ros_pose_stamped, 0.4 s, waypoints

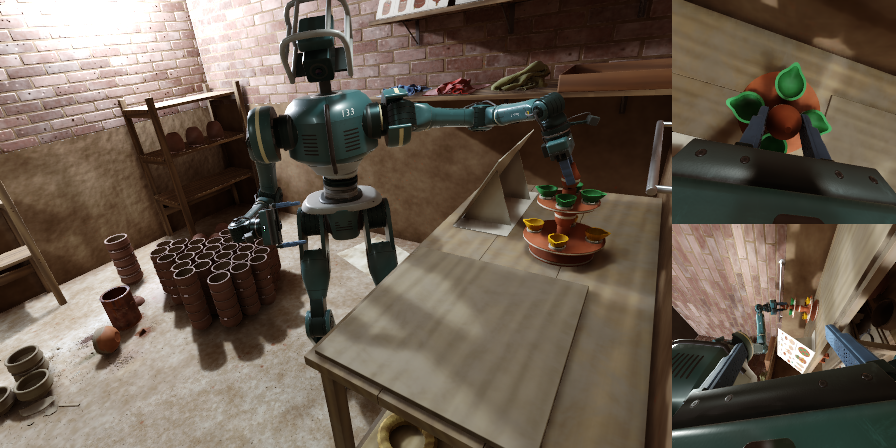R 234 -128 184, 19 98 11, 35 3 -93, 110. L 272 660 244, 21 30 -93, 82 -57 0, 43. Base. Camera 1267 54 655, -90 -6 -43, 0 99 -13
right_pose: {position: {x: 0.2345, y: -0.1275, z: 0.1838}, orientation: {x: -0.666, y: -0.051, z: -0.199, w: 0.718}}
right_gripper: {position: 0.1100}
left_pose: {position: {x: 0.2718, y: 0.6604, z: 0.2438}, orientation: {x: -0.869, y: -0.458, z: -0.167, w: 0.085}}
left_gripper: {position: 0.0427}
base: {forward: 0.0000, left: 0.0000, turn_left: 0.000}

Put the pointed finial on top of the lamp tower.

right_pose: {position: {x: 0.2344, y: -0.1276, z: 0.1839}, orientation: {x: -0.665, y: -0.051, z: -0.199, w: 0.718}}
left_pose: {position: {x: 0.2720, y: 0.6601, z: 0.2330}, orientation: {x: -0.869, y: -0.458, z: -0.167, w: 0.085}}
left_gripper: {position: 0.0328}
base: {forward: 0.0002, left: -0.0001, turn_left: 0.000}
